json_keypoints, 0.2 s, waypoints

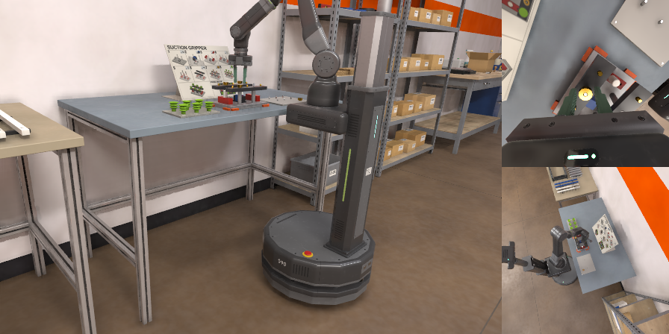R 451 154 964, 0 0 -100, -79 -61 0, 33. Base. Camera -880 1415 1153, 66 -68 -33, -70 -71 5
{"arm": {"points": [451.6, 153.9, 1083.6, 472.3, 170.5, 963.5, 430.2, 137.7, 963.6]}, "base": [0.0, 0.0, 0.000]}

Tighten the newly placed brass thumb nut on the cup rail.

{"arm": {"points": [450.0, 154.2, 1084.2, 460.7, 178.8, 964.2, 440.4, 129.5, 964.2]}, "base": [-0.1, 0.0, 0.000]}
